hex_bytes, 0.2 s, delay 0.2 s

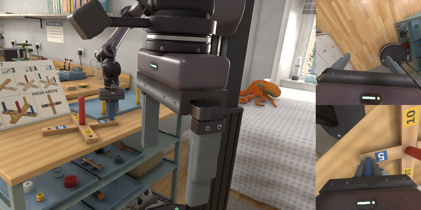R -196 364 1036, 0 100 0, -93 0 -37, 22. L 20 135 238, 0 100 -1, -39 1 92, 110. Base. Camera 419, 2 29 96, 100 -6 0

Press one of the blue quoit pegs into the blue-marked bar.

7F380983F800800800FF07FC7FD800800800800000800800800
